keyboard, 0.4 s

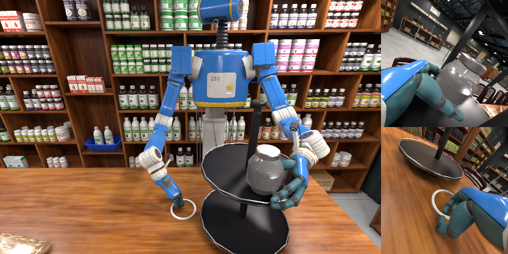R -57 586 564, 17 98 11, 57 0 -82, 4, tips 18 30 106, 19 55 108, 6 43 74. L 189 321 375, -95 29 -7, -8 -3 100, 96, tips 15 13 123, 21 -106 124, 4 -106 125. Base. Camera 581, 0 40 92, 100 1 0

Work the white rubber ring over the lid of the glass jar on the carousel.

R> x4 thumb 1 15 -6 index 2 -9 -6 middle 0 0 -4 L> thumb 0 -1 0
